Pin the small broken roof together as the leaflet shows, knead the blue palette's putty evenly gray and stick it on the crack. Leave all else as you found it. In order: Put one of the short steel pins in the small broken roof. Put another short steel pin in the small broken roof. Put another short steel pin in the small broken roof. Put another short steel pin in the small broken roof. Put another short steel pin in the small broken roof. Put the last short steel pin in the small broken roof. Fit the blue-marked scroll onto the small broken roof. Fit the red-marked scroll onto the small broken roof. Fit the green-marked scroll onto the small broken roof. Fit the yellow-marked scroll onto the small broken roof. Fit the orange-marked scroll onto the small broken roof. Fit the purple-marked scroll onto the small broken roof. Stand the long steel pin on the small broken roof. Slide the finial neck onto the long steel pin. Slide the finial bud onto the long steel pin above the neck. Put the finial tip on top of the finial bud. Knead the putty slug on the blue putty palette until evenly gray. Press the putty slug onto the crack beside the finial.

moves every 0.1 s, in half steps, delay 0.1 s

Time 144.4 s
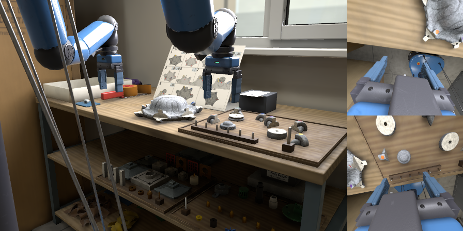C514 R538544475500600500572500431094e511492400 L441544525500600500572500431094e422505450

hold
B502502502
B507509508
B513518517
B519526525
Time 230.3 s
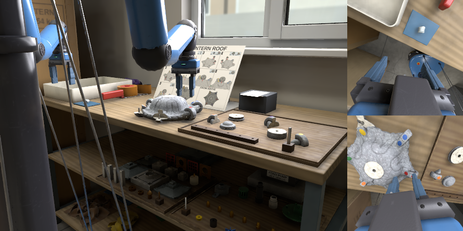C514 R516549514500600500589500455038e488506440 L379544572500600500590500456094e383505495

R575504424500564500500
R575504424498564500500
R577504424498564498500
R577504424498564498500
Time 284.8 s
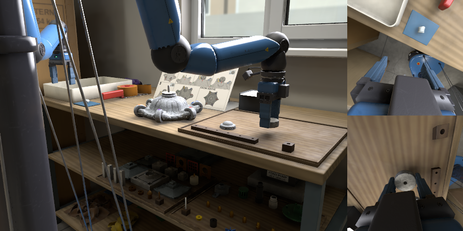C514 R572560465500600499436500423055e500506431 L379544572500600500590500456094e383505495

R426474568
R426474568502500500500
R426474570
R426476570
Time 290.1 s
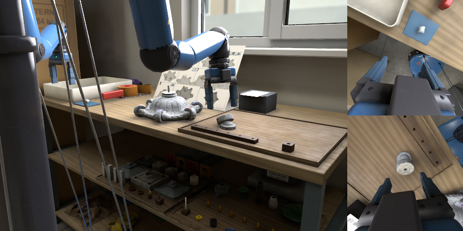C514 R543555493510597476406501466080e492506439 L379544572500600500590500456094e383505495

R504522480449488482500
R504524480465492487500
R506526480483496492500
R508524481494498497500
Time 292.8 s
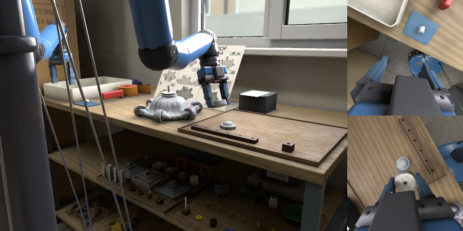C514 R538552494516593468413499452056e491505443 L379544572500600500590500456094e383505495

R438458563536482523500
R436462563530482521500
R434468562523482516500
R434476562515484511500
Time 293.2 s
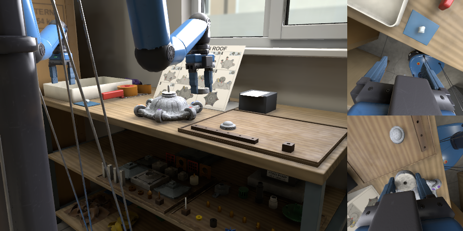C514 R524543508504600494421499439056e489506441 L379544572500600500590500456094e383505495

R434484562509486507500
R434490560504486502500
R439492557502488500500
R452492544502490500500
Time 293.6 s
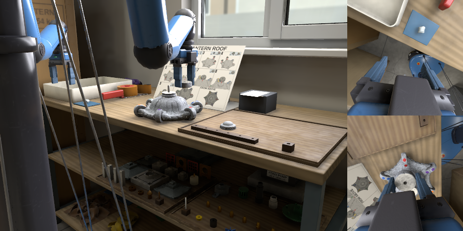C514 R510540521501600500428500430056e488505447 L379544573500600500590500456094e383505495

R467494529500494502500
R485498515
hold
hold
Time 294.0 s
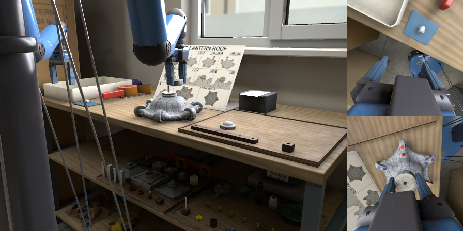C514 R504539527500600500431500428056e487503452 L379544573500600500590500456094e383505495

R500498498
hold
hold
hold
R489498511
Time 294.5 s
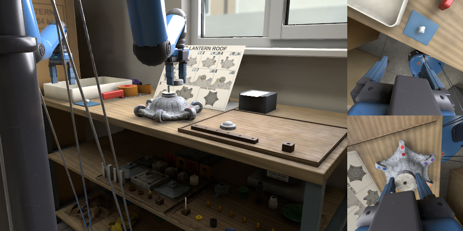C514 R504539527500600500431500428056e487503452 L379544573500600500590500456094e383505495

R476500522
R467500527
R467500527
R478502518
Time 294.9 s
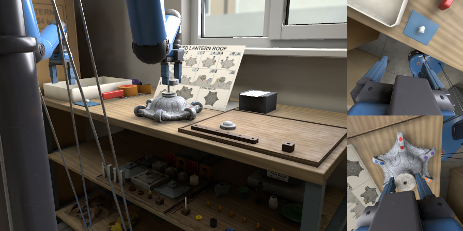C514 R498539532500600500431500428056e486502455 L379544573500600500590500456094e383505495

R491508507
R498512502502498500500
R500514500
R500518498500500500500
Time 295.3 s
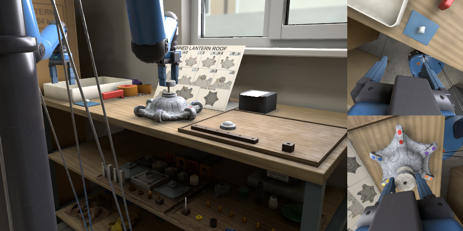C514 R496541534500600500431500427056e485501457 L379544573500600500590500456094e383505495

R500524500
R500526500
R500524500
R500512500
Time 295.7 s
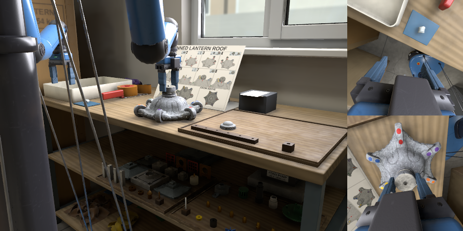C514 R496547534500600500431500427056e485502456 L379544573500600500590500456094e383505495

hold
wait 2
R500502500500500500514
hold
hold
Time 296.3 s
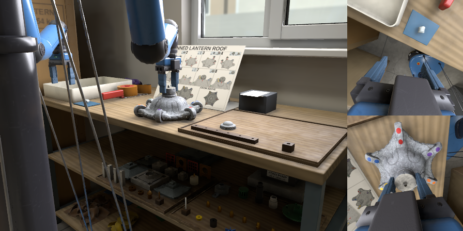C514 R496547534500600500431500427056e485502455 L379544572500600500590500456094e383505495

hold
hold
hold
R500490500
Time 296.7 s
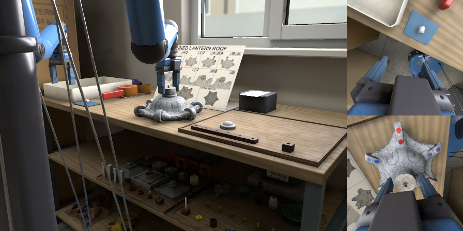C514 R496548534500600500431500427070e485502455 L379544573500600500590500456094e383505495

R498472500
R505458494
R516454483
R533466465500502500500
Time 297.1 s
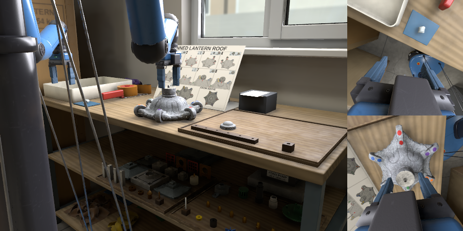C514 R497541533500600500431500427070e485502456 L379544573500600500590500456094e383505495

R557484441
R571502426500504500503
R575514422
R575524422498502500500
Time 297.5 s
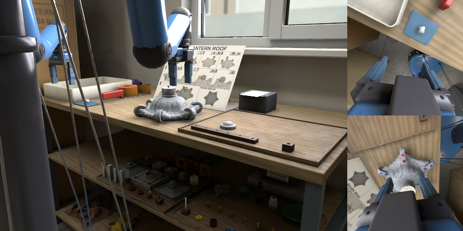C514 R512539517500600501430500429070e488505445 L379544572500600500590500456094e383505495

R571532424498504500500
R571536426
R571538426500502498500
R573538426500504498500
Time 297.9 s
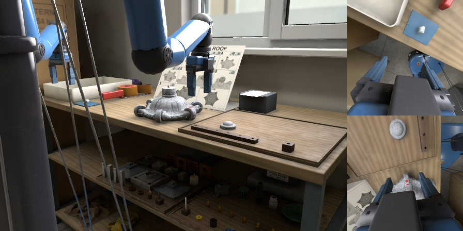C514 R528547500499600501428500431073e487507434 L379544573500600500590500456094e383505495

R573538426
R566538430498502498500
R558536439498502498500
R542532458
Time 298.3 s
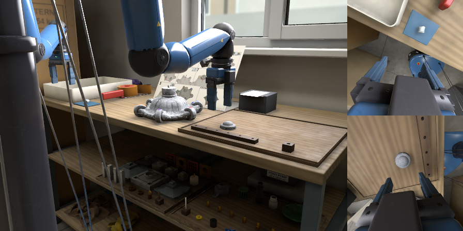C514 R541554486500600500427500432073e487508429 L379544572500600500590500456094e383505495

R522532480
R507524493
R502510498
hold
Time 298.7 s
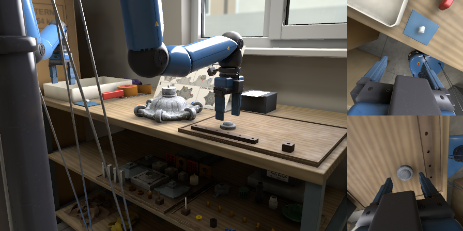C514 R545560482500600500427500432073e486508428 L379544572500600500590500456094e383505495

hold
hold
hold
R500510500500502500497
R500520498500502500496
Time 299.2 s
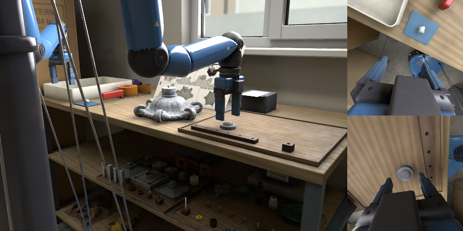C514 R545561482500600500426500432073e486508428 L379544572500600500590500456094e383505495

R500526496
R502528498
R500524500
R500520500500500500497
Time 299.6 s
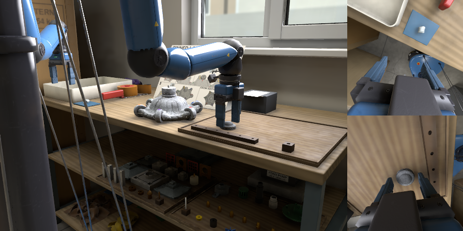C514 R546567482500600500426500433069e486508428 L379544572500600500590500456094e383505495

hold
R500502500
hold
R500500500502500500496
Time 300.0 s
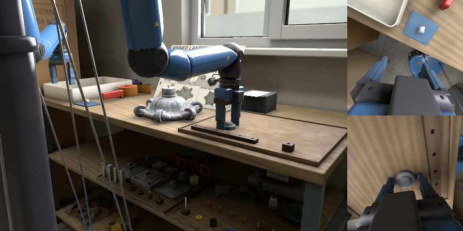C514 R546569482500600500426500433066e486508428 L379544572500600500590500456094e383505495

hold
R500500500500500500496
hold
R500498500500500500496
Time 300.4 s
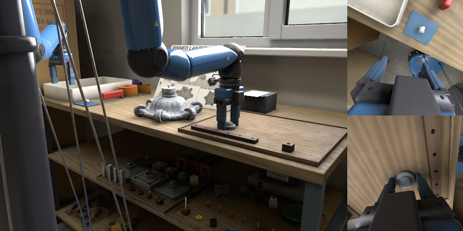C514 R546569482500600500426500433058e486508428 L379544572500600500590500456094e383505495

hold
R500500498500500500496
hold
R500500500500500500496
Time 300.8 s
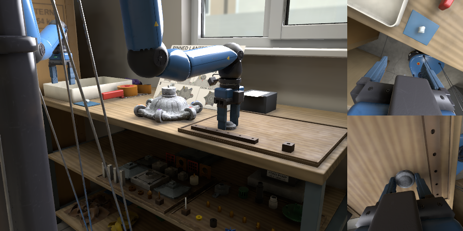C514 R546568482500600500426500433053e486508428 L379544572500600500590500456094e383505495

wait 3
R500484500
R496468502
R482460519
R465456535
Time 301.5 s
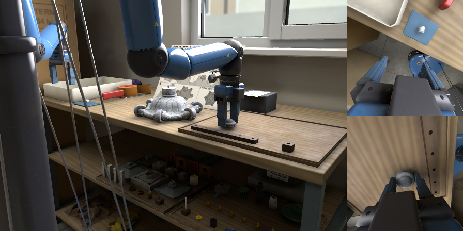C514 R545565482500600500426500433053e486508428 L379544573500600500590500456094e383505495

R449456552
R438458563
R436458569
R436458569
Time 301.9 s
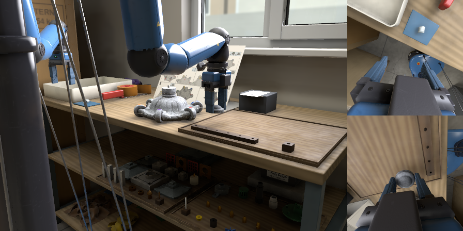C514 R535556493501600500426501433053e486508430 L379544572500600500590500456094e383505495

R434460568
R434460568
R436458567
R436460567
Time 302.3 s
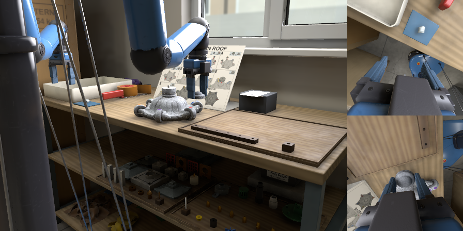C514 R520546508501600500426501433053e487507437 L379544572500600500590500456094e383505495

R436468565
R443476559
R458486544
R473494528
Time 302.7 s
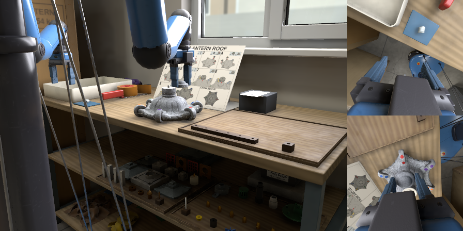C514 R507539522501600500426500433053e487504448 L379544573500600500590500456094e383505495

R487498513
R496498504
R500498500
hold
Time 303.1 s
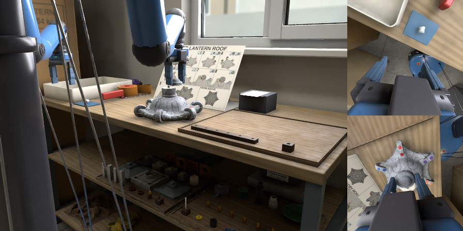C514 R503539526500600500426500433053e487503451 L379544573500600500590500456094e383505495

hold
hold
R489500511
R478500522
R471500530
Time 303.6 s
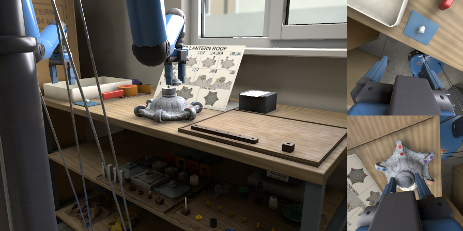C514 R502539527500600500426500433053e487503452 L379544572500600500590500456094e383505495

R469500531500500500506
R478504522
R491508509
R498512502
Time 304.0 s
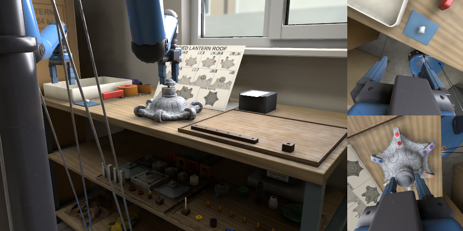C514 R496540534500600500426500433052e485501457 L379544573500600500590500456094e383505495

R500512498
R500512500
R500512502
hold
